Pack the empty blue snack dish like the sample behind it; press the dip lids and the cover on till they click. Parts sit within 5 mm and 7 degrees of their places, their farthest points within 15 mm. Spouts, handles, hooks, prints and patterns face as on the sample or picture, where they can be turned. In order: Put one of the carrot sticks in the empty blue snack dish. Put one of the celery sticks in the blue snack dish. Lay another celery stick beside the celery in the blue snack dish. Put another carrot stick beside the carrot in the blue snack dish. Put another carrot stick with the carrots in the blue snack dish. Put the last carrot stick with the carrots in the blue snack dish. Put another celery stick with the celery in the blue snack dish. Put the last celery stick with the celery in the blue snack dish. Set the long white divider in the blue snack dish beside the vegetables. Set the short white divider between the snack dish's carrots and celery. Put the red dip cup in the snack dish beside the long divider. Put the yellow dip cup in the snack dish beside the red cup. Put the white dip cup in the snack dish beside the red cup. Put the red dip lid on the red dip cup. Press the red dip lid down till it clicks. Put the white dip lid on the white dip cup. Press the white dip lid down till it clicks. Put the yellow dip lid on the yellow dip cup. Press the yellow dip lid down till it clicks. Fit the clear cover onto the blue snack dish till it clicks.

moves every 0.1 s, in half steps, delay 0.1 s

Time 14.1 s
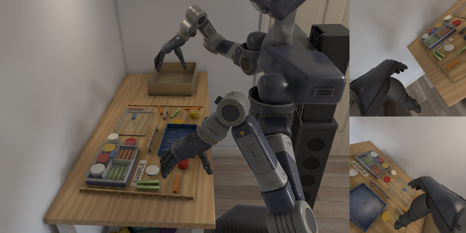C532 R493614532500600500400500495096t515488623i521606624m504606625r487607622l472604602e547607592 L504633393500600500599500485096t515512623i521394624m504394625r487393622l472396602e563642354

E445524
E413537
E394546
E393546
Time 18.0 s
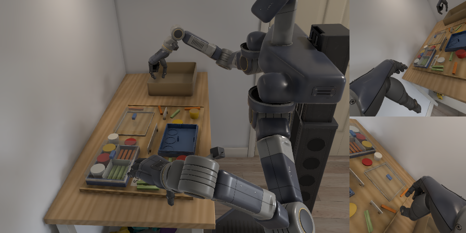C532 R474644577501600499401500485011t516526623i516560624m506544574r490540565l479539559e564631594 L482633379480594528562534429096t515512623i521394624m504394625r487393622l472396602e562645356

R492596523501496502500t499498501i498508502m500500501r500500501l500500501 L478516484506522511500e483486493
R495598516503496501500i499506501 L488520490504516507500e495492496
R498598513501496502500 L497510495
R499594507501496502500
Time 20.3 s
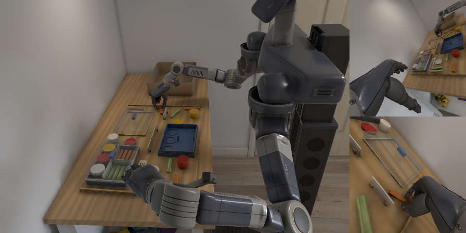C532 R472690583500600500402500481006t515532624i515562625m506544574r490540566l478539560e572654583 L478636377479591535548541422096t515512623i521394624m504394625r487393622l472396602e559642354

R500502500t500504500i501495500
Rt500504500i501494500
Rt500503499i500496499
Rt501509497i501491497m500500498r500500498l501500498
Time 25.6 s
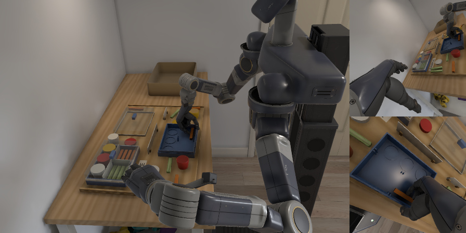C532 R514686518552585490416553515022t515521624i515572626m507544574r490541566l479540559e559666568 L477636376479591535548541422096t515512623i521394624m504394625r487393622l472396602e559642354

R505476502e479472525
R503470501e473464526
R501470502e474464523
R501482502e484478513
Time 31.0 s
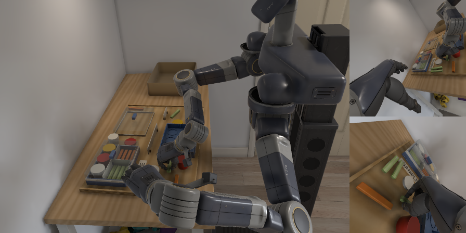C532 R486690459502597526400500509002t515535624i516560625m506544570r490540563l479539556e508626521 L477636376479591535548541422096t515512623i521394624m504394625r487393622l472396602e559642354

R515436524500502500500m500500497r500500497l500500498
R527442547500504500500
R537458566500504500500t502514496m500500497r500501497l500500498e497466554
R543478577500504500500e498444556
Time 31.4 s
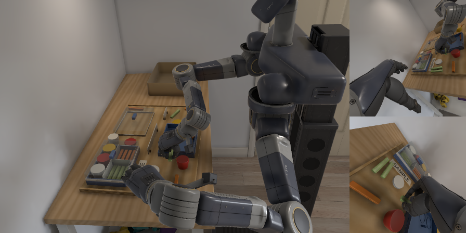C532 R489678465502597526401499510002t515535624i516560625m507544567r490540559l479540554e507621527 L477636376479591535548541422096t515512623i521394624m504394625r487393622l472396602e559642354

R547494579500506500500e501434556
R544512574m500501497r499501498l500501499e505448547
R537524564502504499500e507478539
R523528540
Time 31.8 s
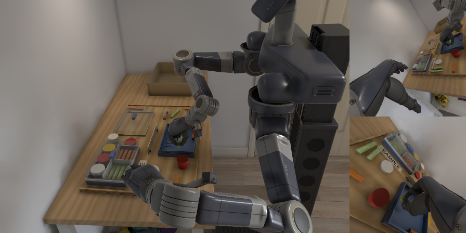C532 R498676482502597525401499513002t515535624i516560625m507544564r490541557l479540552e507609540 L477636376479591535548541422096t515512623i521394624m504394625r487393622l472396602e559642354

R510526515
R504518503r500502499l500501499
hold
hold
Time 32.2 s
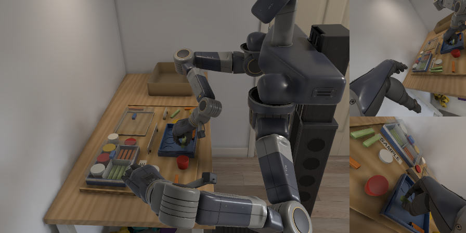C532 R501682487503597526401499515003t515535624i516560625m507545563r490542556l478541551e508611542 L477636376479591535548541422096t515512623i521394624m504394625r487393622l472396602e559642354

hold
R501518502505502497500
R500536500510504497500
R502536499508502498500
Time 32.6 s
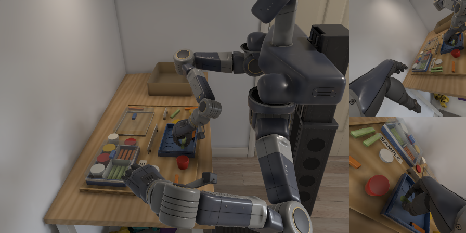C532 R501683487504596528401500515003t515535624i516560625m507545563r490543555l478542551e508612541 L477636376479591535548541422096t515512623i521394624m504394625r487393622l472396602e559642354

R503526501
R503514501
hold
hold
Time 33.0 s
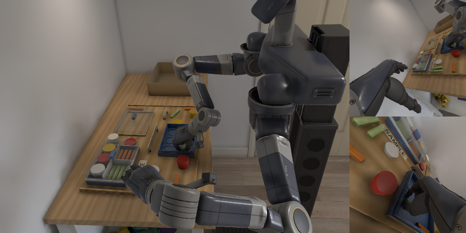C532 R501690487505595531401500516003t515535624i516560625m507545563r490543555l478542551e508616538 L477636376479591535548541422096t515512623i521394624m504394625r487393622l472396602e559642354

hold
Rt501510497i502489497
R501498502500502500500t500503499i500496499
R501498502498502496500t500499500i500501500e500494504
R502498504498500492500t500498500i500502500e501492511
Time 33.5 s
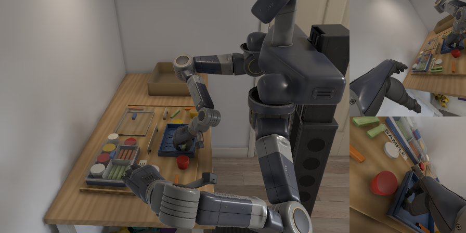C532 R501690487506595531401500517003t515535624i516560626m507545562r490543555l478542551e508616538 L477636376479591535548541422096t515512623i521394624m504394625r487393622l472396602e559642354

R499494512498498483500t500497500i500503500e505492527
R498492522495500473500t500496500i499504500e510490544
R499492532495500469500t500489500i499510500m500499505r500498504l500498503
R502492538494500467500m500499504l500499503
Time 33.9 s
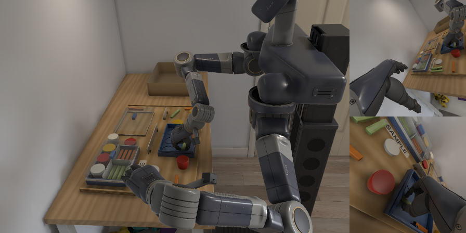C532 R501689489518594529402514517008t515531624i515564626m507545562r490543555l478542551e509614544 L477636376479591535548541422096t515512623i521394624m504394625r487393622l472396602e559642354

R506494524494500467500m500499508r500498507l501498506
R511494508494500467500m500500506l501499503
R513494500496500466500m500500506r500500503
R517496498496498471500m500499503r500500502l500500502e502504504
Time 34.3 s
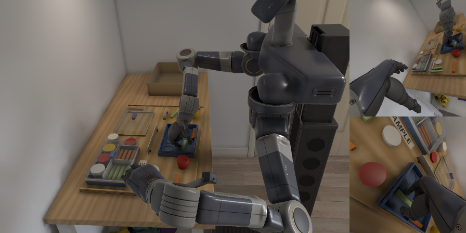C532 R503687493541588525409539515021t515522624i515572626m507544570r490541562l478540556e512614554 L477636377479591535548541422096t515512623i521394624m504394625r487393622l472396602e559642354

R524498498498498483500m500500502r500500502
R530498497499500494500m499500502r500500502
R532500497r500500502l500500502
R526498498
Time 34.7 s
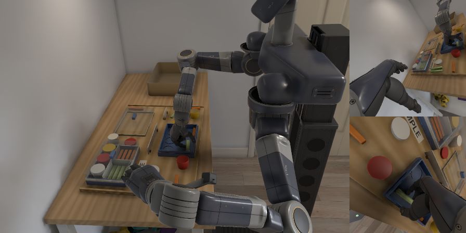C532 R508686493554581523416552514022t515521624i515573626m507544573r490541564l478540558e512615554 L477636376479591535548541422096t515512623i521394624m504394625r487393622l472396602e559642354

R513486500r500499501
R504474500l501499501
R503470501
R504472503
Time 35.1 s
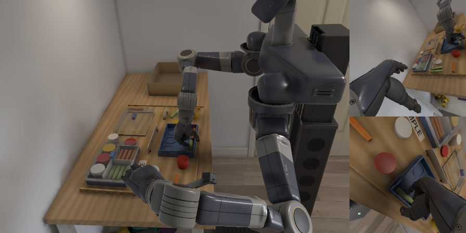C532 R511684492554581523416552514022t515521624i515573626m506543574r490540566l478539559e512615554 L477636376479591535548541422096t515512623i521394624m504394625r487393622l472396602e559642354

R502482504
hold
hold
hold
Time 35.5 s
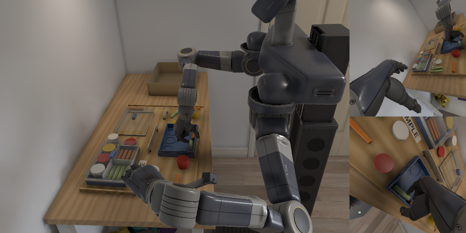C532 R511680492554581523416552514022t515521624i515573626m506543574r490540566l479539560e512613555 L477636376479591535548541422096t515512623i521394624m504394625r487393622l472396602e559642354

R506500515e505490513
R512502532
R515504544
R516508548
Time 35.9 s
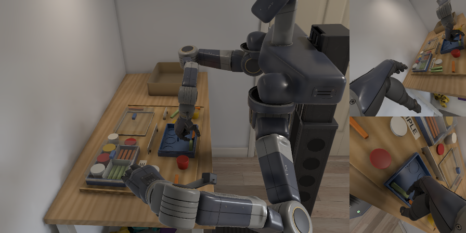C532 R513680497554581523416552514022t515521624i515573626m506543574r490540566l479539560e514612558 L477636376479591535548541422096t515512623i521394624m504394625r487393622l472396602e559642354

R515514542
R510520531
R507520517
R504514507
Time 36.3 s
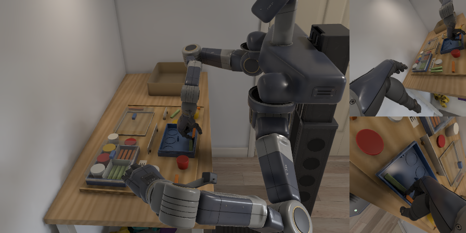C532 R515684505554581523416552514022t515521624i515573626m506544574r490540566l479539560e518613566 L477636376479591535548541422096t515512623i521394624m504394625r487393622l472396602e559642354

hold
R500502500
R501502497
R502500495
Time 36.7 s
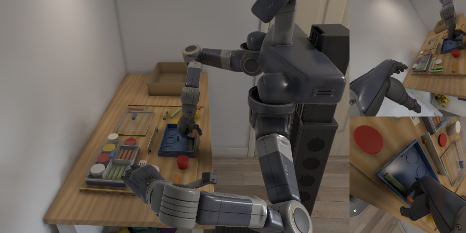C532 R515685505554581523416552514022t515521624i515573626m506543574r490540566l479539560e519614566 L477636376479591535548541422096t515512623i521394624m504394625r487393622l472396602e559642354

R503488496
R502474499
R503468501e499478503
R503470501
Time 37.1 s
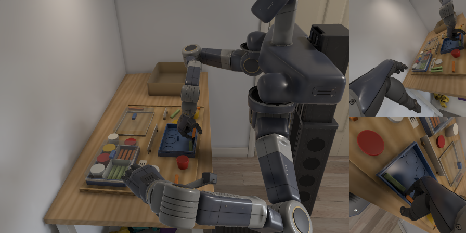C532 R515682504554581523416552514022t515521624i515573626m506543574r490540566l479539560e518614566 L477636376479591535548541422096t515512623i521394624m504394625r487393622l472396602e559642354

R503482501
hold
hold
hold
hold
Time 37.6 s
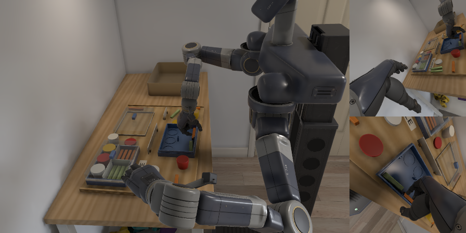C532 R515679504554581523416552514022t515521624i515573626m506543574r490540566l479539560e518611566 L477636376479591535548541422096t515512623i521394624m504394625r487393622l472396602e559642354

R499486498t500497500i500503499
R493476490499500503500t500488500i500511499
R478480467498500508500t500480500i500519500
R461488444495502512500t500475500i500525500
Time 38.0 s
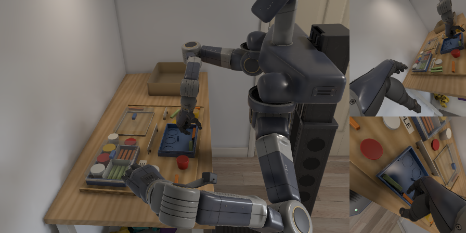C532 R513676502553582523415551514031t515515625i515579625m506544574r490540566l479539560e518610565 L477636376479591535548541422096t515512623i521394624m504394625r487393622l472396602e559641354

R451494429494502514500t500478499e469494442
R447498422493500517500i501512498e469492433
R444498421492500520500
R445496423491502521500
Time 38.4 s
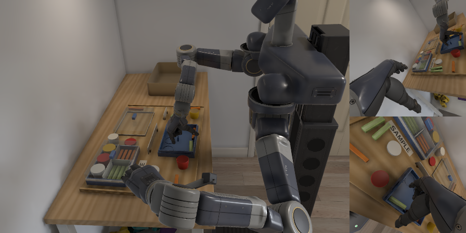C532 R501675485543588519410541512067t514490624i515601625m506544574r490540566l479539560e511609552 L477636376479591535548541422096t515512623i521394624m504394625r487393622l472396602e559642354

R448496423489502522500
R447498422490500524500e488498434
R447498422490500524500e488494434
R445498423490502524500e493500436 Le498502501
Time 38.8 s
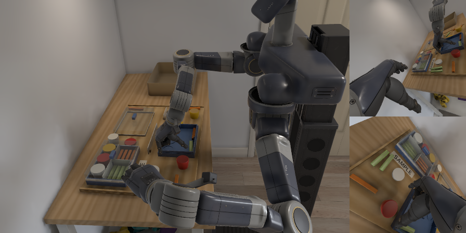C532 R488675467528595512404527510067t515489623i516600626m506544574r490540566l479539560e507609538 L477636376479591535548541422096t515512623i521394624m504394625r487393622l472396602e559642354

R445498423490502524500e495506435 Le498500501
R447498422491500521500e499506435
R448504423491500521500e502506431
R450514427491502521500
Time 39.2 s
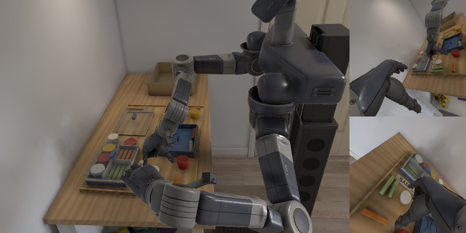C532 R475675449513599505401512510067t515489623i516600626m506544574r490540566l479539560e506609523 L477636376479591535548541422096t515512623i521394624m504394625r487393622l472396602e559642354

R460536442493502517500
R473554462494500514500
R487552484
R499538498497500506500
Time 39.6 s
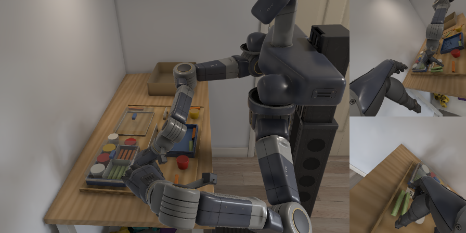C532 R466684437501600501401501510067t515489623i516600626m506544574r490540566l479539560e508615510 L477636376479591535548541422096t515512623i521394624m504394625r487393622l472396602e559642354

R501520502497500504500
hold
hold
R504498503
R504500503t500506501i499498500
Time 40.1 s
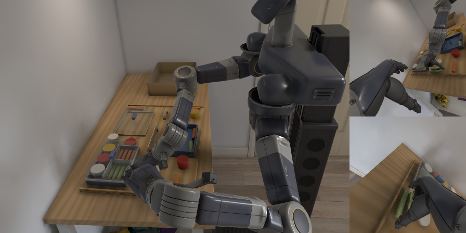C532 R466687436500600500401500510067t515489623i516600626m506544574r490540566l479539560e508618510 L477636376479591535548541422096t515512623i521394624m504394625r487393622l472396602e559642354

R504506503t500507501e502500495
R506514503500502500500t500507501e502502492
R505516502t500505500
R503514501t500504500i500506499
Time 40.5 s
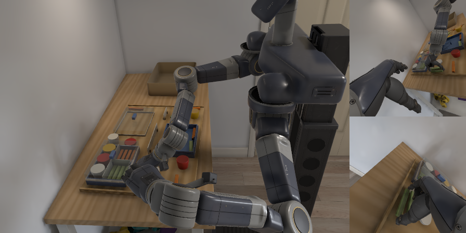C532 R467689437500600500401500511057t515497625i515595627m506544574r490540566l479539560e508618509 L477636376479591535548541422096t515512623i521394624m504394625r487393622l472396602e559642354

Rt500499500i500507498
R502502504t500505501i500499500m501500499r500500499l500500499
Rt500508501i500493501m501500497r500500497l500500497
Rt500511501i500493501l501500497
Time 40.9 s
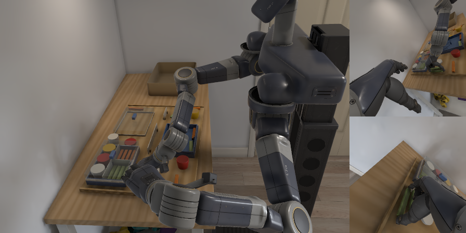C532 R467691437500600500401500511057t515497625i515596626m506544574r490540565l479539559e509619509 L477636376479591535548541422096t515512623i521394624m504394625r487393622l472396602e559642354

Rt500512501i500494501m500500497r500500497
R503498501t500514501i500493501m500500497r500500497l501501497
R503486501t501514501i500492501m500500497
R504470503500496500500t501514501i500492501m500500497r500500497
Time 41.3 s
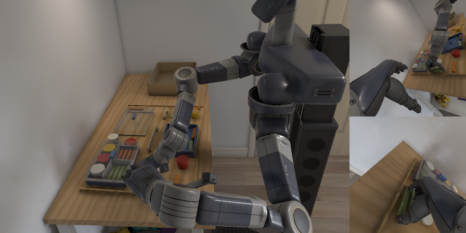C532 R467691437500600500401500511055t514499625i515594627m507544570r490540562l479539556e508619509 L477636376479591535548541422096t515512623i521394624m504394625r487393622l472396602e559642354

R508448511500486500500t501515501m500500497r500500497l500500498
R515434524500476500500e488458554
R525444539500468500500m500500497r500501497l500500498
R535462549500464500500
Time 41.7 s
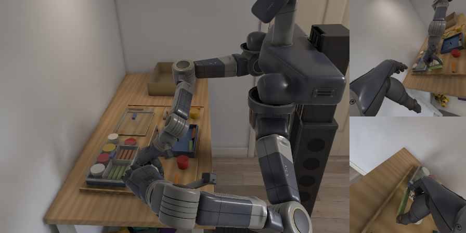C532 R469679440499600500400499498054t515499625i515593627m507544567r490540559l479540553e507613516 L477636376479591535548541422096t515512623i521394624m504394625r487393622l472396602e559642354

R537478553499464498500m500500497l500501498
R537490553499466498500e507488585
R536498551500466500500m500501498r499501499l500501499e511488580
R534500552502464499500e515492576
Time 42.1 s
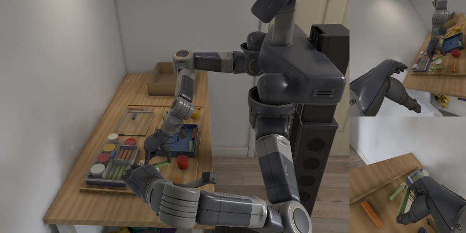C532 R477675452500600500404500471054t515499625i515593627m507544564r490541557l479541551e507609535 L477636376479591535548541422096t515512623i521394624m504394625r487393622l472396602e559642354

R533498550502464499500e518494576
R533498548500464500500r500502499l500501500e525490573
R534500547499464498500e529488571
R534500547499466498500e531486567
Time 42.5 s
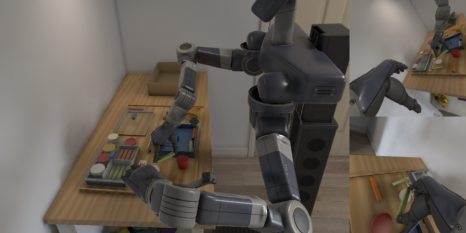C532 R484675462500600500416500445055t515499625i515593627m507545563r490542556l478541551e511607552 L477636376479591535548541422096t515512623i521394624m504394625r487393622l472396602e559641354

R533500548500466500500
R533498548500464500500
R534500547500464500500
R533500548500464500500
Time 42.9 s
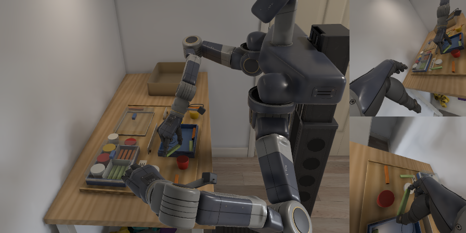C532 R491675473500600500434500425055t515499625i515593627m507545563r490543556l478542551e519604567 L477636376479591535548541422096t515512623i521394624m504394625r487393622l472396602e559642354

R534500552500464500500
R535500554502464499500
R538500555502464499500
R540502558500464500500e555514548
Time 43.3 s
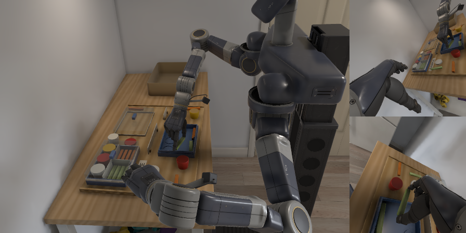C532 R498676484500600501457500410055t515499625i515593627m507545563r490543556l478542551e529600578 L477636376479591535548541422096t515512623i521394624m504394625r487393622l472396602e559642354

R540510558499466498500e558530549
R537520553499468498500e551538541
R524526532500476500500e527540522
R511530512501484502500e505528504
